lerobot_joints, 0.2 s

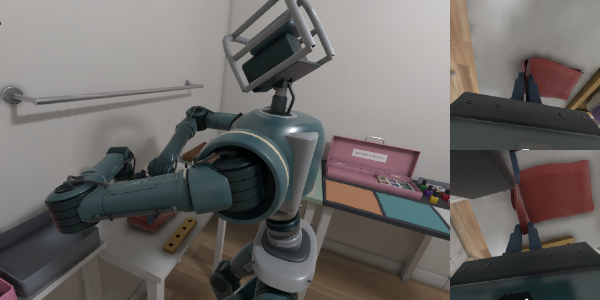R joints 89 -3 -110 97 -105 76 -76, 371 74 71, 21 -6 -98, -1 -100 6, 14. L joints 73 25 -86 88 -99 85 61, 464 76 73, -9 -6 -99, -1 -100 6, 6. Torso joints 392. Base. Camera -44 586 586, 31 -88 -36, -93 -37 10
{"right_j1.pos": 88.9, "right_j2.pos": -2.6, "right_j3.pos": -109.7, "right_j4.pos": 97.0, "right_j5.pos": -105.2, "right_j6.pos": 76.3, "right_j7.pos": -76.2, "right_grip.pos": 12, "left_j1.pos": 73.2, "left_j2.pos": 25.4, "left_j3.pos": -86.1, "left_j4.pos": 87.5, "left_j5.pos": -98.6, "left_j6.pos": 85.4, "left_j7.pos": 61.1, "left_grip.pos": 5, "t1.pos": 392.5, "forward.pos": 0.0, "left.pos": 0.0, "turn_left.pos": 0.0}

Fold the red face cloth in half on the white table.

{"right_j1.pos": 90.0, "right_j2.pos": 1.8, "right_j3.pos": -109.3, "right_j4.pos": 101.5, "right_j5.pos": -105.5, "right_j6.pos": 75.3, "right_j7.pos": -75.9, "right_grip.pos": 9, "left_j1.pos": 74.4, "left_j2.pos": 21.8, "left_j3.pos": -86.3, "left_j4.pos": 85.6, "left_j5.pos": -98.3, "left_j6.pos": 87.5, "left_j7.pos": 62.9, "left_grip.pos": 5, "t1.pos": 392.4, "forward.pos": 0.0, "left.pos": 0.1, "turn_left.pos": 0.0}
